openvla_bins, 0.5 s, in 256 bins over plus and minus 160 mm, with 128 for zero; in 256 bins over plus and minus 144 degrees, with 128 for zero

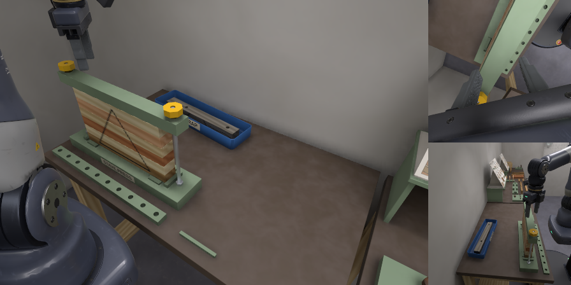R -311 -203 658, -2 77 63, 16 63 -76, 58. Base. Camera 1363, 2 -78 -62

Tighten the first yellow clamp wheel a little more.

217 169 80 128 104 108 135 128 128 128
